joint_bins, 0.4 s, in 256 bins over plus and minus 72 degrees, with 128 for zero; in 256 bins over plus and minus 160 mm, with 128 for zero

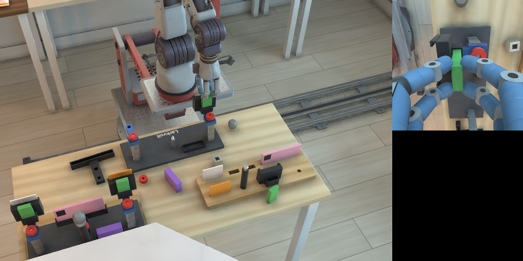R joints -6 -14 135 -1 59 8, 593 26 212, -1 -1 -100, 100 -3 -1, 8, tips 19 -13 146, 18 11 146, -18 12 146, -18 -12 146. Torso joints 272. Base. Camera 1684 -419 1311, -63 23 -74, 35 94 0

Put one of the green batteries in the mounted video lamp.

128 129 130 128 125 128 0 128 128 128 128 128 128 128 128 128 128 128 128 128 128 128 128
